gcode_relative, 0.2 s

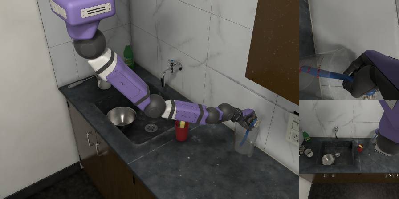R 642 -287 994, 38 -47 -80, 86 50 12, 1, tips 14 38 122, 24 57 122, 6 50 122, -8 29 64, -17 31 56. Base. Camera -414 -992 2039, 45 67 -59, 82 -57 -3

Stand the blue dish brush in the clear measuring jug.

G91 G1 X0.8 Y-2.3 Z0.9 A0.6 B0.0 C0.2 S0.0
